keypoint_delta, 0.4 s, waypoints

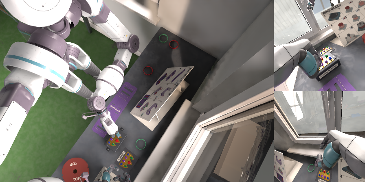R -81 1115 -87, 38 71 60, 85 0 -53, 12, tips 24 35 133, 26 81 135, 9 54 93. L -153 1348 103, 12 94 -32, -65 32 69, 0, tips 30 -54 100, 26 -60 154, 9 -54 93. Camera 1420, -1 96 28, 100 1 0

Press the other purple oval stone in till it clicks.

R500499500504501498496501503t500500500i500500500m500500500 L488501482501499501501499501t500499499i500501500m500500500
